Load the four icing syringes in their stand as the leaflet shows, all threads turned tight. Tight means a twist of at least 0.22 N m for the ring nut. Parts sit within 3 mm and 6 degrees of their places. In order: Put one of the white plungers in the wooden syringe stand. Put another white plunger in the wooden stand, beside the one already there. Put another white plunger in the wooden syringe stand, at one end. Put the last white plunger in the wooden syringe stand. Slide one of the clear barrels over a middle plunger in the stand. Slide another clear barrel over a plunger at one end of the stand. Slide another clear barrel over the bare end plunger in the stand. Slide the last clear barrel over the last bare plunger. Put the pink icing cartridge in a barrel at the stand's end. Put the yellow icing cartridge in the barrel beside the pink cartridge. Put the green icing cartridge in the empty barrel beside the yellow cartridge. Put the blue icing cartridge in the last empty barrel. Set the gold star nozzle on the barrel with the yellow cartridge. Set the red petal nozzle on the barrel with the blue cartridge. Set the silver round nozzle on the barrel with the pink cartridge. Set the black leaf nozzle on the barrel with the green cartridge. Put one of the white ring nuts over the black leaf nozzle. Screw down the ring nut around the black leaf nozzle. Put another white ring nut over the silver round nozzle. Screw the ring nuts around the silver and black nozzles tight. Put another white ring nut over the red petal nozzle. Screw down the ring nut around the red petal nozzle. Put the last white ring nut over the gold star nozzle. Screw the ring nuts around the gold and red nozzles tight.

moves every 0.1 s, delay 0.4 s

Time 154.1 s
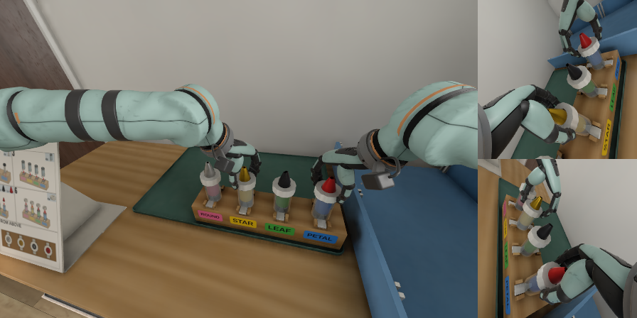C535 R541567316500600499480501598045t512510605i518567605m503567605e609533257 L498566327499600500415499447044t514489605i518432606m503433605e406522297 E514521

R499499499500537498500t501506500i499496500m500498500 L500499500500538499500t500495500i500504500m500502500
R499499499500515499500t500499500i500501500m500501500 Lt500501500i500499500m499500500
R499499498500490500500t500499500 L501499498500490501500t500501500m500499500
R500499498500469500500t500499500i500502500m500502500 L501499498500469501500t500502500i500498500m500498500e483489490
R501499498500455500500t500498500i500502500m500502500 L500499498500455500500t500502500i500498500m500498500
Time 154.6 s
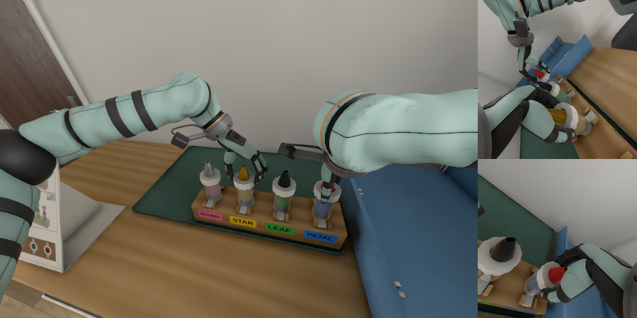C535 R541566316499600500570501572044t512510605i518567605m503566605e589512263 L498566327500600501409500541044t514489605i517432605m503434605e415534305 E514521

R501498498500448500500t500496500i500504500m500504500e542550490 L500498498500448500500t500504500i500496500m500496500
R501499498501446500500t500495500i500505500m500507500 L500498498500446500500t500504500i500495500m500495500e489473484
R502499499501445501500t500497500m500505500 L501498499500445499500t499503500i500497500m501495500
R502498499500445501500 L501497498501445499500m501497500
R502500499500445501500 L500498497501445500500
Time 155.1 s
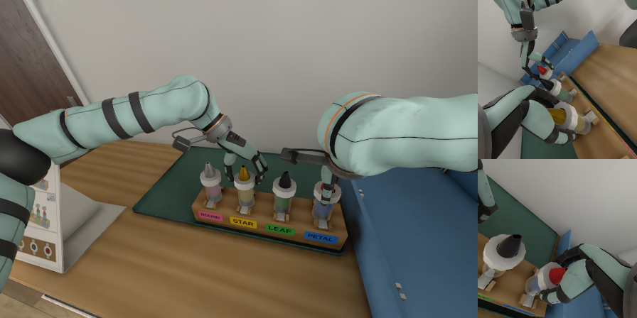C535 R540567315500600499532501595049t512508605i518570606m503569605e603526260 L498567327499600500400499498049t514492605i517429605m503431605e407527300 E514521

R501499501501445501500 L500498499501445500500
R500499501500445501500 L501498500501445500500
R500499500500445501500 L501498499501444501500e555463492
R499499499500446501500t501501500m501499500 L500497499501445501500m500501500
R499498499500461500500t501505500i500496500m501495500 L499496498501461501500t500496500i500504500m500505500
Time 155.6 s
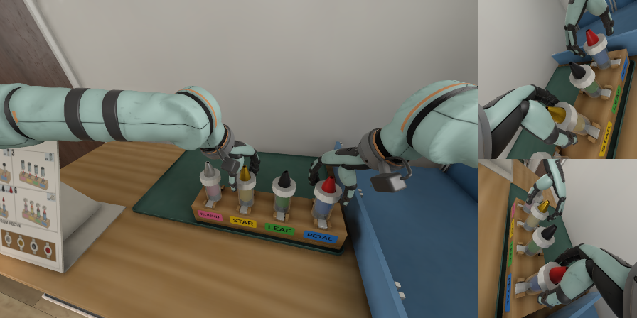C535 R541567315501600500435501576058t512504605i518574606m503574605e612545257 L498567327500600499451499413057t513495605i517426605m504426605e415510295 E514521

R499498499500483500500 L499497498501483501500
R498499499500496499500t500504500i500496500m500495500 Li500504500m500505500
Rt500504500i500496500m500495500 Lt500496500i500504500m500504500
Rt500501500i500499500m500499500 Li500505500
R500498499500500500500t500512499i500493499m500497499 L500499500500499500500t500496500m500502500
